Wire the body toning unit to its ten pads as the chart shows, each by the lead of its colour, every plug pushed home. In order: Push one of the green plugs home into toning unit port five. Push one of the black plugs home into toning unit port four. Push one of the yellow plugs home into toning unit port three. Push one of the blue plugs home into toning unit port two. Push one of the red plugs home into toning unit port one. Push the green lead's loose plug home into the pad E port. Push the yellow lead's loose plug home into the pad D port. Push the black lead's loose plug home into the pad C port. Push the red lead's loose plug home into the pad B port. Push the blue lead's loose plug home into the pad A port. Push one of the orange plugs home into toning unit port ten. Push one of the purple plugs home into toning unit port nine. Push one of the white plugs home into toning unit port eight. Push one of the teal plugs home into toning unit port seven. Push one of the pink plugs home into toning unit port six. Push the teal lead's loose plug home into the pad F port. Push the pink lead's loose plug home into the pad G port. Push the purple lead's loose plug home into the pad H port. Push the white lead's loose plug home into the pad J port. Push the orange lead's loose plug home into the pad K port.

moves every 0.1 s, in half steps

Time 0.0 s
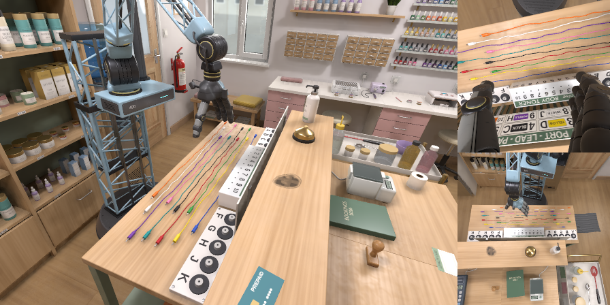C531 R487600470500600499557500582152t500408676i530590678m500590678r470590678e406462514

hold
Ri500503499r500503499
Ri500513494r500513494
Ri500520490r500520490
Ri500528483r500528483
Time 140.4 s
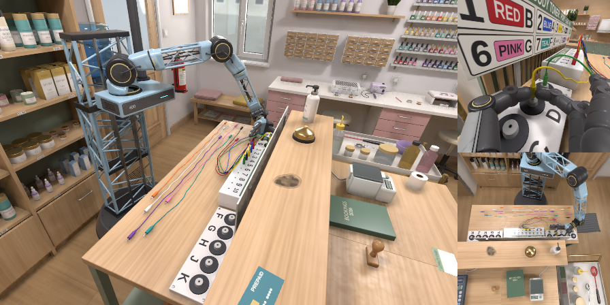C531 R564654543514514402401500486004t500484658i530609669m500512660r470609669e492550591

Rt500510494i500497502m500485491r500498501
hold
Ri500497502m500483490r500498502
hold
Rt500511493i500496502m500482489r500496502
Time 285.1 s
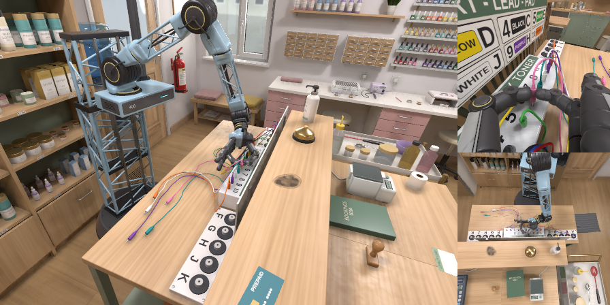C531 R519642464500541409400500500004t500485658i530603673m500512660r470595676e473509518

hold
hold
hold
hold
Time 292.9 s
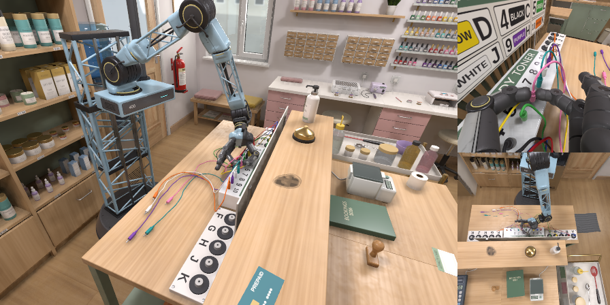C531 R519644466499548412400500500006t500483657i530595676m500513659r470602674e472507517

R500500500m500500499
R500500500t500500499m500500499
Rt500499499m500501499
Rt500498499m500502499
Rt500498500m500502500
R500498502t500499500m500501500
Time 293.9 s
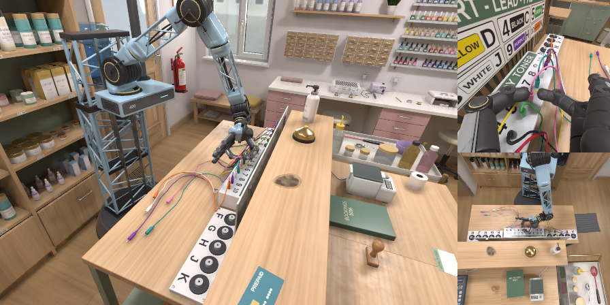C531 R519639468499548413400500501012t500481657i530609669m500516659r470613666e469503518

R447438511524512494500t500500501i500513490m500501501r500511491
R426444503535516493500i500509492
R413448498541518490500i500508494r500504496
R411452490541528482500r500503497
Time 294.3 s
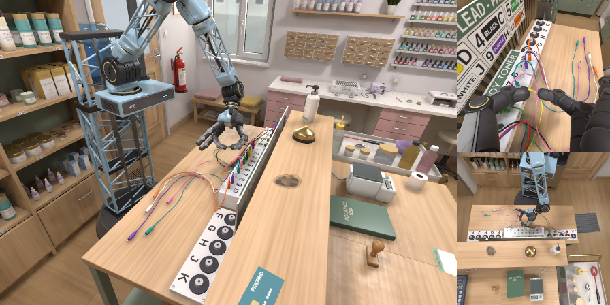C531 R505628470495566425401504511013t500481658i530622659m500517660r470619662e450484514

R410458484540538474500r500503497
R414462480539546470500
R421470471532566459500i500501499r500503497e401446497
R435480466523590448500r500503497
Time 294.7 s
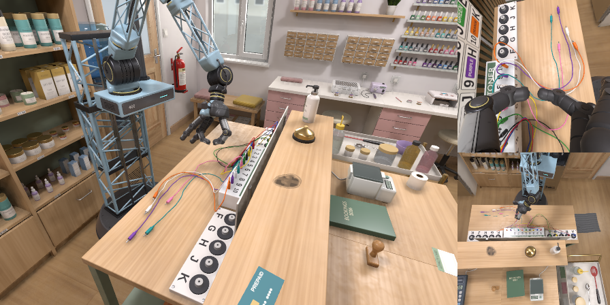C531 R485620466491585449418523553013t500480658i530624657m500517660r470617664e427470512

R452490464515602444500
R462494463509604447500
R467496465503604451500
R471498465502604456500r500506495
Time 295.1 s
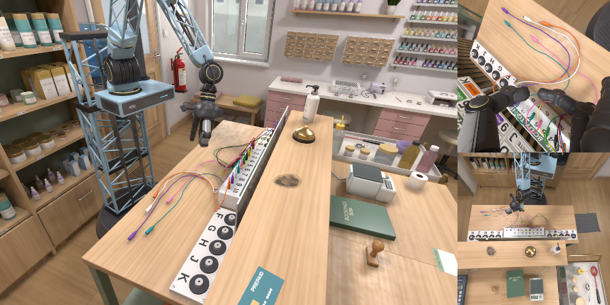C531 R478619459491592461489538592013t500480658i530625657m500517660r470616665e419466513

R472502462502604460500
R472506460502606462500
R476506460500606462500r500505496
R478506462499604464500r500505496
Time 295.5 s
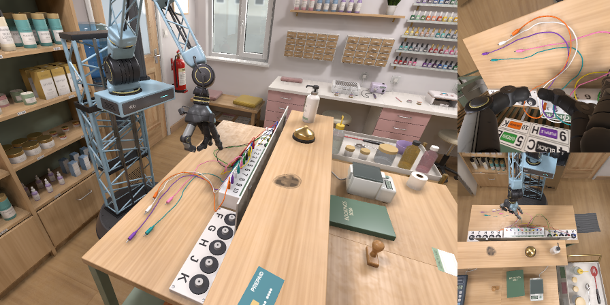C531 R473620452491594468558531576013t500480658i530625657m500517660r470619662e417466512

R478506462499604468500r500505496
R476506460499606470500r500504496
R478506460499606470500
R478506462499606472500r500503497
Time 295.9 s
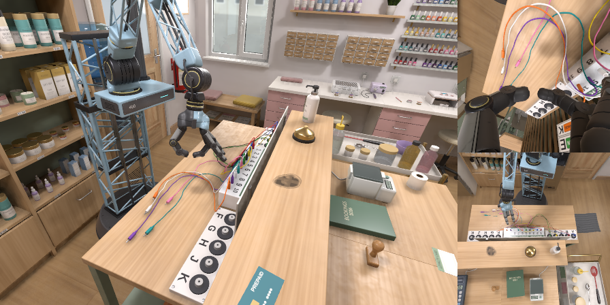C531 R468622443492597476600509502013t500480658i530625657m500517660r470621660e419467510

R478504460500606474500e507510485
R478506460500608476500e508510483
R478506460498608478500r500504496e513512485
R478506462500608480500
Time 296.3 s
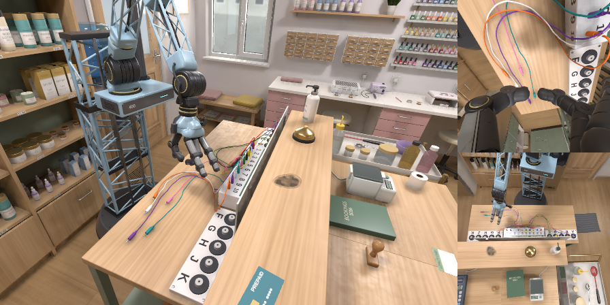C531 R464623435492598482571493430013t500480658i530625657m500517660r470622659e421469507

R480506462500608482500
R478508460500610482500r500503497
R478508460498610484500
R478508462501608486500r500503497
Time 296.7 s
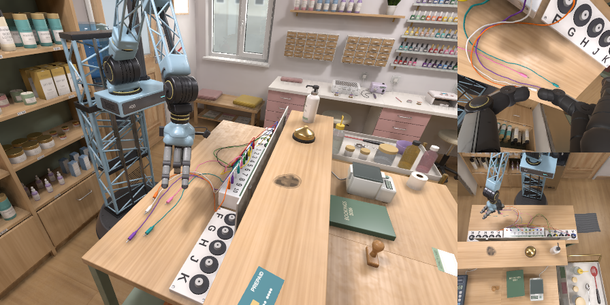C531 R459624426493599489498489401013t500480658i530625657m500517660r470621660e425473504

R478510462501608488500
R478512462501610490500
R479516464499610492500r500503497
R479518464499608494500
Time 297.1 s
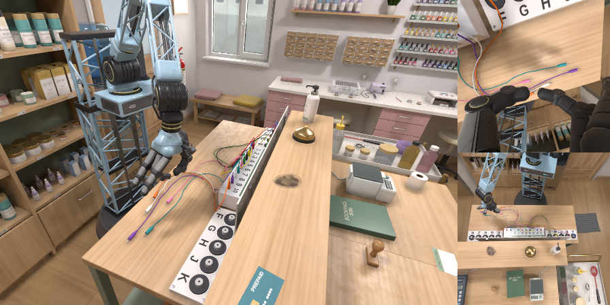C531 R455627420494600495433492426013t500480658i530625657m500517660r470620661e431478501

R477526464500608496500
R474534460500610496500r500503497
R466554455500610498500
R459574450502606500500r500503497
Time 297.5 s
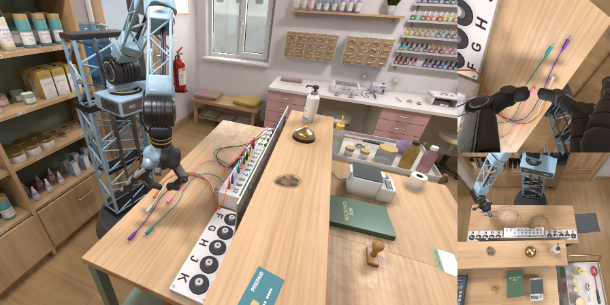C531 R448636410495600501400495507013t500480658i530625657m500517660r470619662e440488496

R460586456500588500500r500503497e529574441
R467584467498564500500r500503497
R474564480496536500500r500503497
R483548486
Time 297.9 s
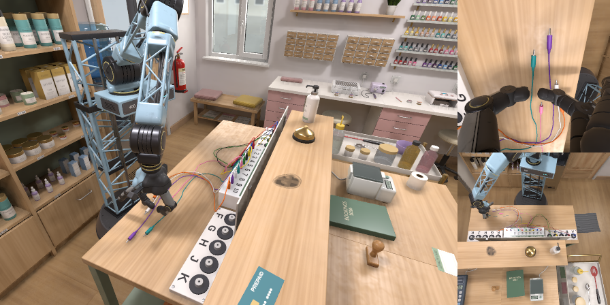C531 R442652404495600502411495546013t500480658i530625657m500517660r470616664e445502485

R491526493r500505496
hold
hold
R500498500r500505496
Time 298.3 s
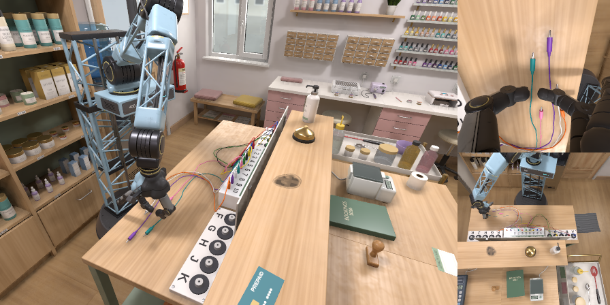C531 R441654403495600502411495546013t500480658i530625657m500517660r470621661e445504483

Rr500504496
hold
Rr500504496
Rr500503497
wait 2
R495510492r500503497
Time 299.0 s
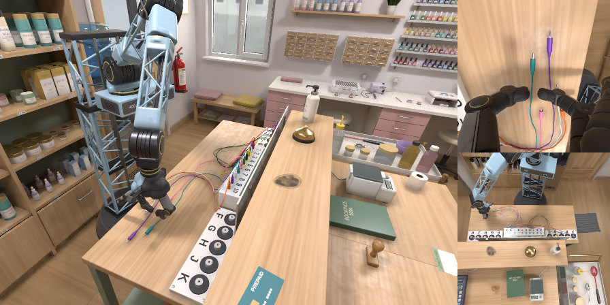C531 R441654403495600502411495545013t500480658i530625657m500517660r470619662e445504483

R490522483
R488534477502500500500r500503497
R488538477r500503497
R490536483r500503497
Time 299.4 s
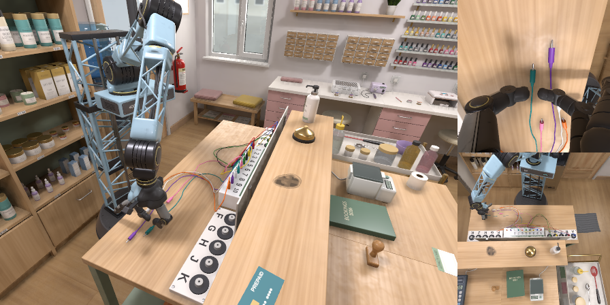C531 R439661398495600503411494545013t500480658i530625657m500517660r470617663e445509478

R493530491r500503497
R498522496
R500514498r500505496
R500508500r500506495
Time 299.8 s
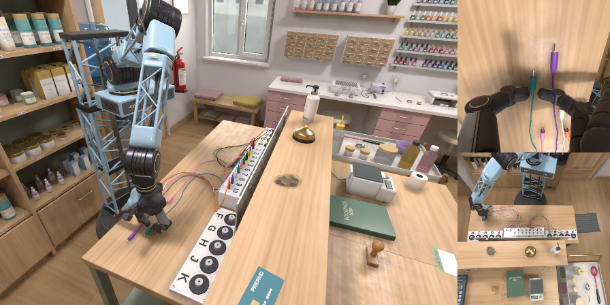C531 R438665397495600503411495545013t500480658i530625657m500517660r470616665e445513475

hold
Rr500505496
Rr500505496
Rr500505496
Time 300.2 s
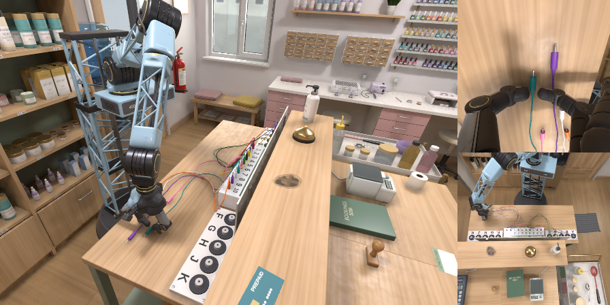C531 R438665397495600503411495545013t500480658i530625657m500517660r470622660e445513475

Rr500503497
hold
hold
R500502500
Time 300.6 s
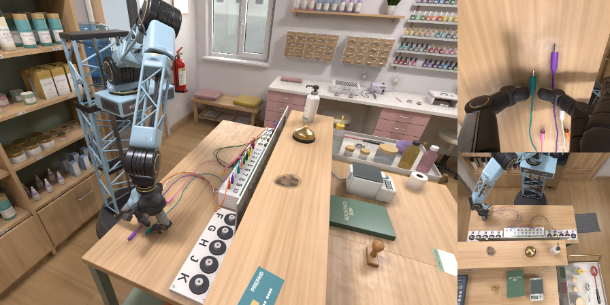C531 R438665397495600503411495545013t500480658i530625657m500517660r470624657e445513475

R500506500
R500508500
hold
R500502500
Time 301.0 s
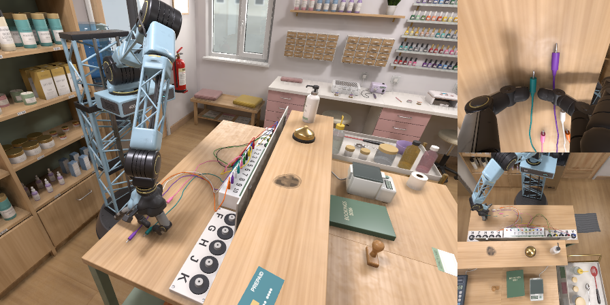C531 R438667397495600503411495545013t500480658i530625657m500517660r470624657e445514474

R500502500
Rt500504500m500496500
Rt500505500m500495500
Rt500505500m500495500
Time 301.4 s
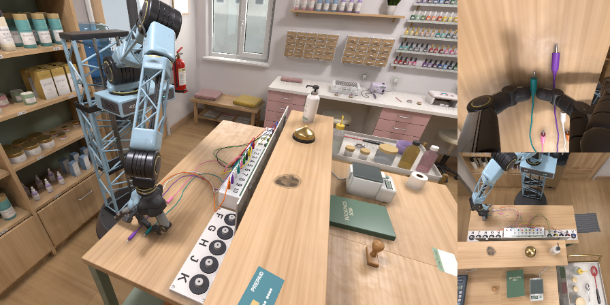C531 R438667397495600503411495545007t500484658i530625657m500514660r470624657e445514474

Rt500501500m500495500
Rt500501498i500498502m500496497r500499501
R500502500i500495504m500495496r500495505
R500502500t500504498i500494505m500494497r500493506
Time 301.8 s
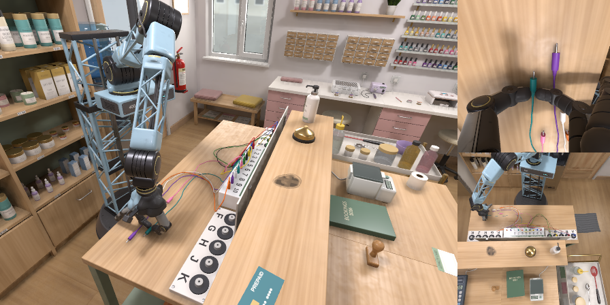C531 R438667397495600503411495545005t500483657i530623658m500512660r470623658e445514474

Ri500494505m500495498
Ri500495504
R500502500t500503499i500495504r500497502
Ri500496503r500496503
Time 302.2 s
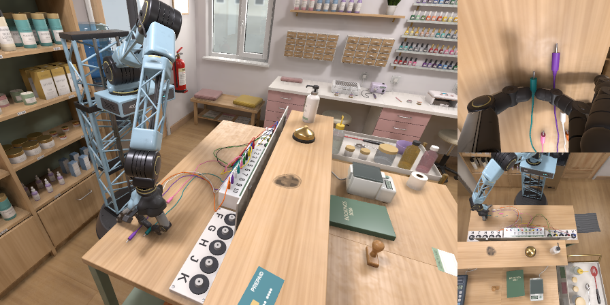C531 R438667397495600502411495545005t500484657i530615664m500512660r470616664e445514474

hold
hold
hold
R500488500
R500474502
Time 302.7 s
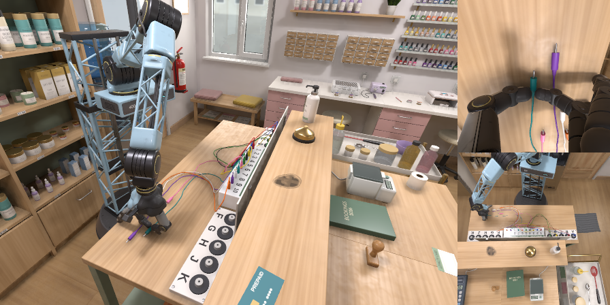C531 R438666397495600503411495545004t500484657i530614665m500512660r470614666e445514474

R505446512504502498500
R510422525510504495500t500503498i500498502m500495497r500498501
R526404538517506488500t500504498i500496503m500494497r500497502
R545406548524508482500i500495503m500493497r500496503
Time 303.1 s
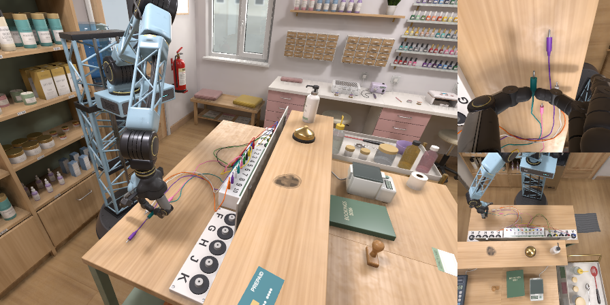C531 R442649403502599510412496548004t500484657i530611667m500512660r470612667e441504480

R562424544532508475500t500505498m500492496r500495503
R576448537536510473500i500496502
R583468530539510468500t500506497i500495503m500491495r500496502
R585476528539512466500t500507497i500494503m500490495r500495503
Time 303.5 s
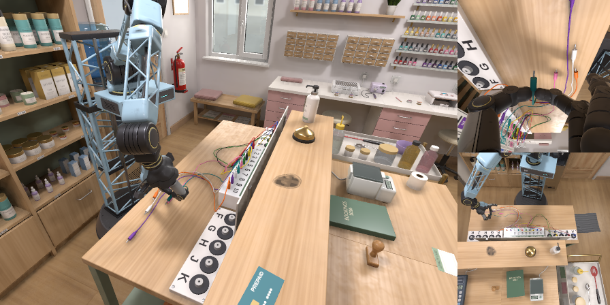C531 R459639412522592532416501554004t500485658i530606671m500512660r470606670e434500477

R585482526539512466500i500494503m500489494r500494503
R587486524537512466500t500507496i500494503m500488493r500493504
R588490522537512466500t500508496i500495503m500487493r500494503
R588492520537512464500i500495503r500495503
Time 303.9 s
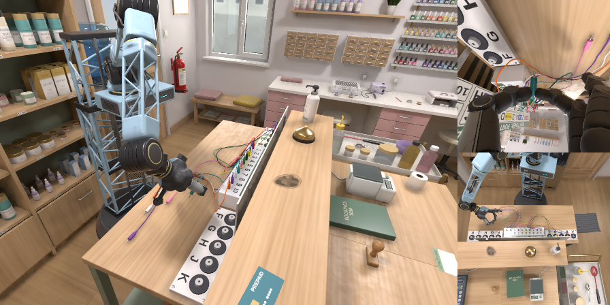C531 R477636417543574551421504562003t500485658i530599674m500512660r470599674e430508468

R588494514537512464500
R587498508535514465500
R586502496531514467500i500498501r500498501
R581510482527514469500
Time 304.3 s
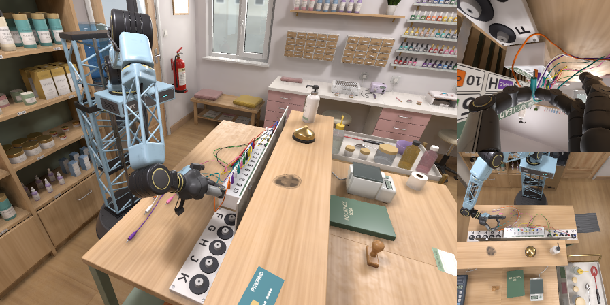C531 R495635418562550561428505569003t500485658i530596676m500512661r470596676e426521458

R571522469522514474500
R557534466518514478500
R534538475511510485500
R515540487505506491500
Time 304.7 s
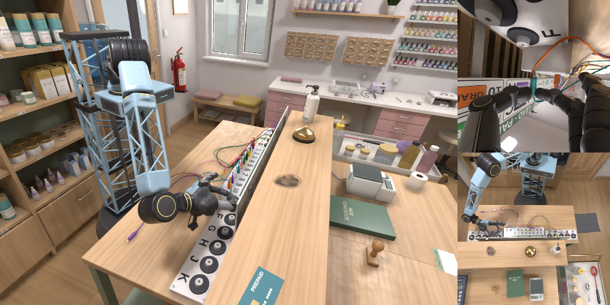C531 R506641412571535561433506574003t500485658i530595676m500512661r470596676e425539450

R504532496
R500524498
R498512498
hold
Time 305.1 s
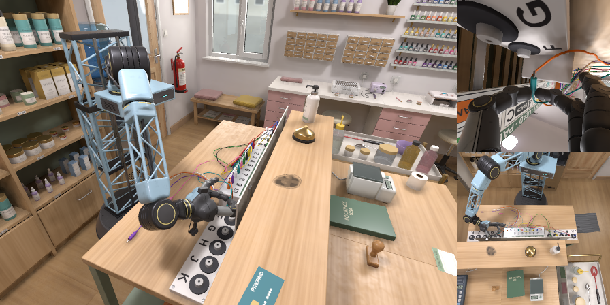C531 R506645411572534560434507575003t500485658i530595676m500512661r470596676e424544448

hold
hold
hold
R500508502
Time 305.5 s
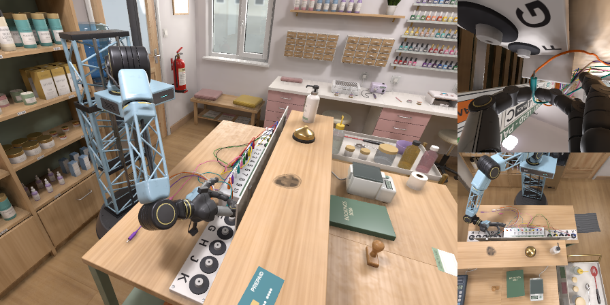C531 R506645411572534560434507575003t500485658i530595676m500512661r470596676e424544448

R500516502
R502520500
R504518498
R506512497
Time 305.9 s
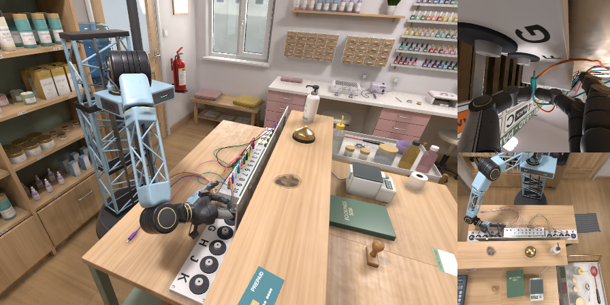C531 R506649411572534560434506575003t500485658i530595676m500512661r470596676e425547447

R510506495
R512502495
R512502495
R512502495
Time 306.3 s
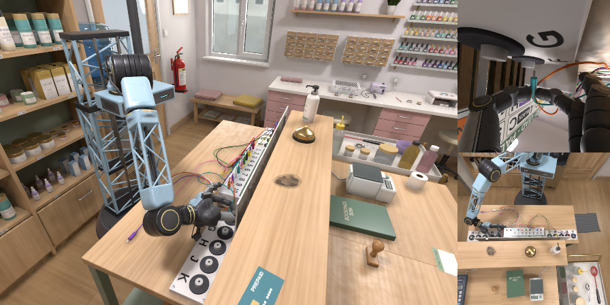C531 R508650410572534560434506575003t500485658i530595676m500512661r470596676e426549447

R511500493e510510503
R512500495
R512502495
R510504497
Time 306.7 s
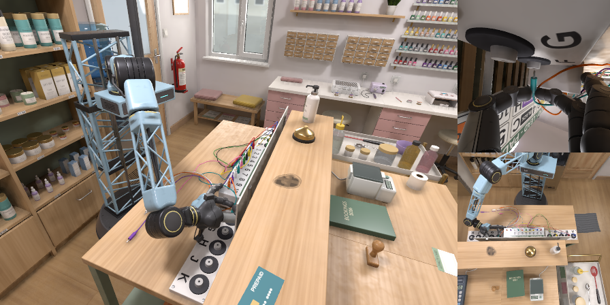C531 R510650409572534560434506575003t500485658i530598675m500512661r470596676e427551448

R504508500
R502508502
R500506500
R498504498
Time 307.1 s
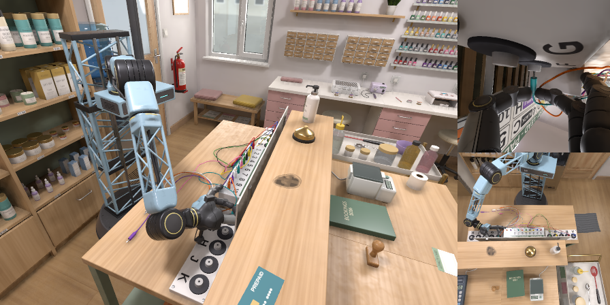C531 R510651409572534561434506575003t500485658i530598675m500512661r470596676e427553447

R498504498
hold
hold
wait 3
R496504496502506502500
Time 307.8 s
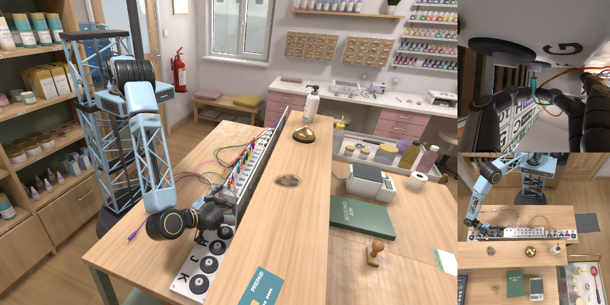C531 R510651408572534561434506575003t500485658i530597675m500512661r470596676e427553447

R491506493504512502500
R489506491504514504500
R489506491504514504500
R491508491504514504500
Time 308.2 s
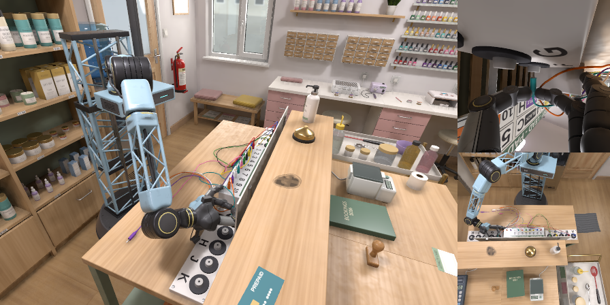C531 R509652407576534556440503580004t500485659i530596676m500512661r470596676e425550447

R491510491504512504500
R493510495502508504500
R496510498
R498508500
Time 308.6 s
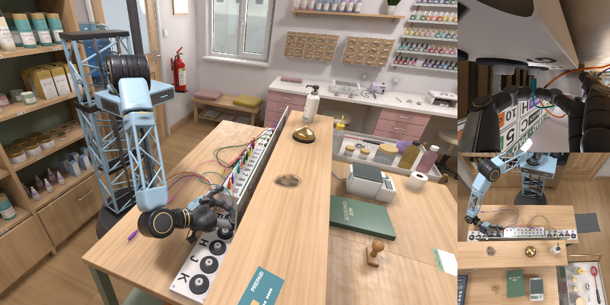C531 R508653406578534552444500583004t500485659i530595676m500512661r470596676e424549447

R498508500
hold
hold
hold
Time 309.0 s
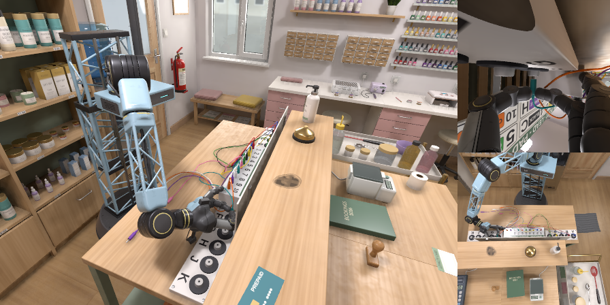C531 R508653406578534552445500583004t500485659i530595676m500512661r470596676e424550447

hold
hold
R500508500t500512492i500501499m500480488r500500499
R500510500t500515491m500477485
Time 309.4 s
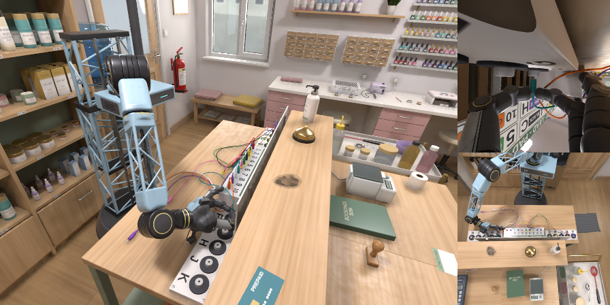C531 R508653406578534552445500583004t500485659i530595676m500512661r470596676e424550447

Rt500515490i500500499r500499500
R498510500500500500500i500500501
R498506500t500510493i500507497m500483489r500507497
R500502502t500502497i500516491m500496496r500519489
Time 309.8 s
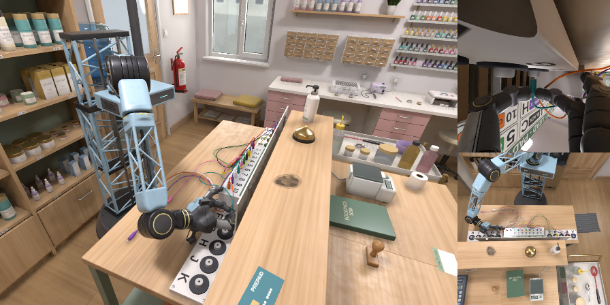C531 R508654406578534552445500583004t500485659i530598675m500512661r470597675e424550446

R502500504498496504500t500496499i500517490m500505499r500519489
R505498506499494508500t500495500i500516489m500507500r500521485
R509494507499492514500t500494500i500514490m500508501
R509492509498490516500t500497500i500511491m500504500r500509493
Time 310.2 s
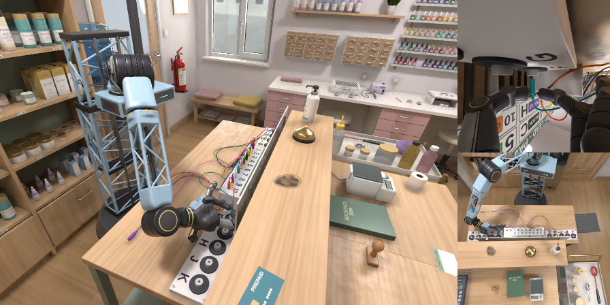C531 R509653407573540555441496581015t500480658i530620661m500518660r470622659e426549448

R509492509497492512500m500501500
R507496505499494508500
hold
hold
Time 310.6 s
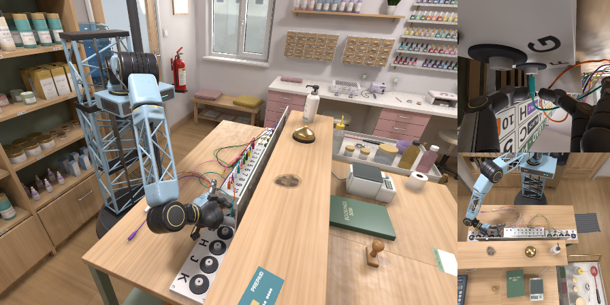C531 R510653408569544557439494579016t500479658i530624657m500519660r470625657e430548450

hold
Rt500504500m500497500
Rt500506500m500495500
Rt500502500m500495500
Rt500499500m500495500
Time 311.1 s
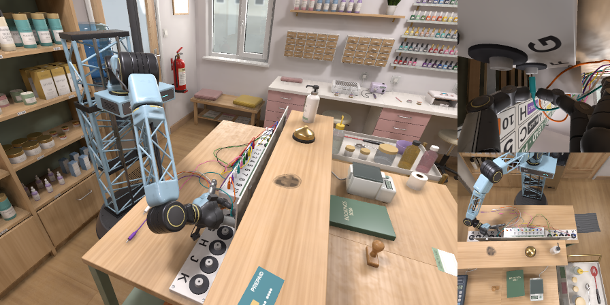C531 R510653408569544557438494579009t500482658i530624657m500515660r470625657e430548450

Rm500495500
Rm500495500
Rt500503499i500499501m500496498r500499501
Rt500509496i500495504m500489493r500496504
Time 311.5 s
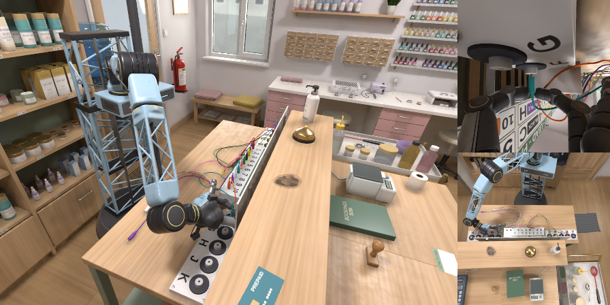C531 R510652408569544558438494579008t500480658i530624657m500511661r470625657e430548450

Rt500514493i500493506m500483489r500492507
Rt500514493i500492506m500481488r500491507
R500502502t500513493i500492506r500492507
R500508502t500511494i500492506m500483490r500492506
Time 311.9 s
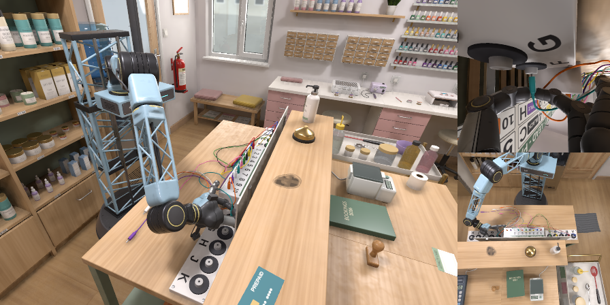C531 R510652408569544558438494579003t500483657i530616664m500510659r470615665e430548450

R498512500t500509495i500492505m500486492r500492505
R498516500t500511495i500492505m500484491r500492505
R500518500t500512494i500492505m500482489r500493504
R500522502t500513493i500492505m500479487r500493504
